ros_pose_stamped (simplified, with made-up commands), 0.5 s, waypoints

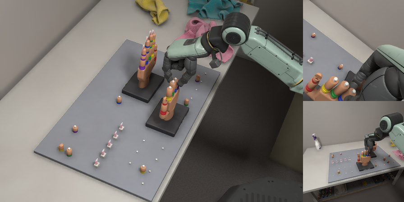R 514 -30 169, 4 -1 -100, 96 -27 4, 3, tips 19 41 148, 21 72 150, 9 54 76, -13 52 67. Base. Camera 524 1120 1154, 3 -73 -69, -98 -14 10
pose: {position: {x: 0.5136, y: -0.0295, z: 0.1686}, orientation: {x: 0.796, y: 0.605, z: 0.011, w: 0.015}}
gripper: {position: 0.0027}
thumb: {thumb_x: 0.0193, thumb_y: 0.0411, thumb_z: 0.1481}
index: {index_x: 0.0211, index_y: 0.0722, index_z: 0.1501}
middle: {middle_x: 0.0085, middle_y: 0.0536, middle_z: 0.0757}
ring: {ring_x: -0.0134, ring_y: 0.0515, ring_z: 0.0671}
base: {forward: 0.0000, left: 0.0000, turn_left: 0.000}

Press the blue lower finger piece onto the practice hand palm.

pose: {position: {x: 0.5136, y: -0.0295, z: 0.1666}, orientation: {x: 0.796, y: 0.605, z: 0.006, w: 0.012}}
gripper: {position: 0.0053}
thumb: {thumb_x: 0.0196, thumb_y: 0.0390, thumb_z: 0.1488}
index: {index_x: 0.0210, index_y: 0.0742, index_z: 0.1502}
middle: {middle_x: 0.0085, middle_y: 0.0537, middle_z: 0.0757}
ring: {ring_x: -0.0134, ring_y: 0.0516, ring_z: 0.0670}
base: {forward: -0.0002, left: 0.0000, turn_left: 0.000}
